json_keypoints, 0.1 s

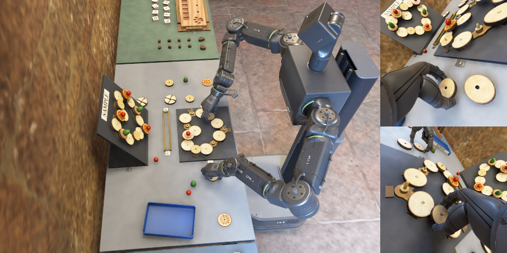R 422 -102 38, 0 0 -100, 76 65 0, 44, tips 13 10 104, 20 67 105, 5 67 105, -8 34 47, -18 35 43. L 443 210 13, 0 0 -100, -87 49 1, 47, tips 13 -8 105, 20 -68 105, 5 -68 105, -8 -34 55, -18 -32 50. Base. Camera 598 868 1259, -5 -60 -80, -100 7 1
{"right": {"points": [421.7, -102.0, 158.4, 397.5, -123.1, 38.4, 446.4, -81.2, 38.5], "thumb": [12.7, 10.2, 104.4], "index": [20.1, 67.2, 105.3], "middle": [5.0, 67.2, 105.2], "ring": [-8.3, 34.4, 47.4], "little": [-18.5, 34.5, 43.2]}, "left": {"points": [443.7, 209.3, 132.8, 414.0, 226.4, 13.0, 472.5, 193.3, 12.7], "thumb": [12.9, -8.2, 104.7], "index": [19.7, -68.0, 105.3], "middle": [5.4, -68.0, 105.2], "ring": [-8.0, -33.9, 54.9], "little": [-18.1, -32.4, 49.7]}, "base": [0.0, 0.0, 0.000]}

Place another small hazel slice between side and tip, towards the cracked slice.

{"right": {"points": [421.4, -102.5, 161.7, 395.1, -125.4, 41.7, 448.3, -79.9, 41.8], "thumb": [12.7, 5.6, 104.4], "index": [20.1, 72.2, 105.3], "middle": [5.0, 72.2, 105.2], "ring": [-8.4, 34.5, 48.3], "little": [-17.9, 33.8, 43.8]}, "left": {"points": [443.8, 209.3, 131.5, 417.5, 224.7, 11.6, 469.4, 195.3, 11.3], "thumb": [12.9, -12.2, 104.7], "index": [19.7, -63.1, 105.3], "middle": [5.4, -63.1, 105.1], "ring": [-8.0, -34.0, 55.1], "little": [-18.0, -32.4, 49.7]}}
